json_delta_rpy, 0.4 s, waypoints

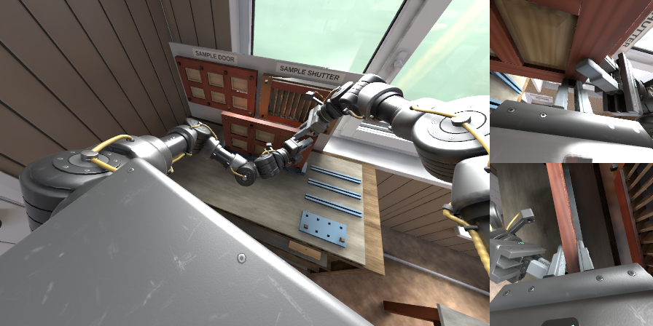R 633 137 238, -11 49 -87, 97 24 1, 22. L 619 83 228, 92 -39 1, -1 0 100, 13. Base. Head 34 54. Camera 108 41 708, 48 33 -81, 56 -83 0

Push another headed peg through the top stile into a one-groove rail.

{"right": {"position": {"x": -4.3, "y": 0.4, "z": -8.4}, "rotation": {"roll": -0.3, "pitch": 0.9, "yaw": -0.6}, "grip": 0.00}, "left": {"position": {"x": -0.6, "y": 0.3, "z": -1.2}, "rotation": {"roll": 0.4, "pitch": 0.3, "yaw": 0.6}, "grip": 0.25}, "head": {"pan": -0.1, "tilt": 0.0}}
